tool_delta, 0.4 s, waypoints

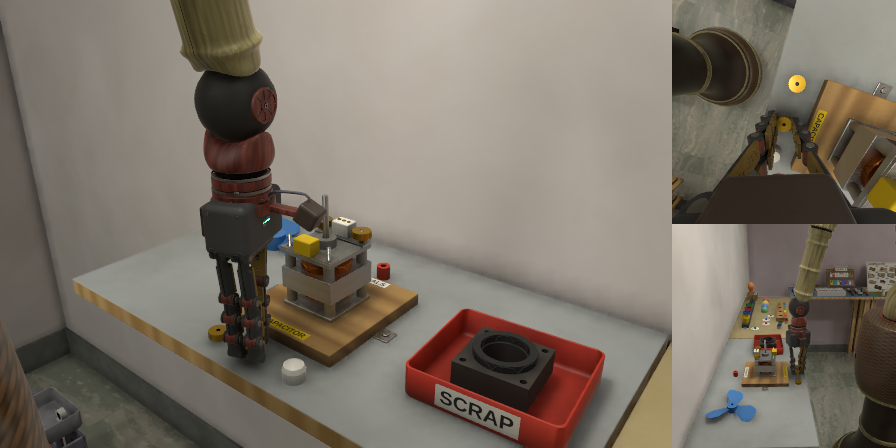R -104 391 604, 0 100 0, 34 1 94, 22. Camera 422, -1 38 92, 100 1 0

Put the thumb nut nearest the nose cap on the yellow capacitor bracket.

R490513400500500500492
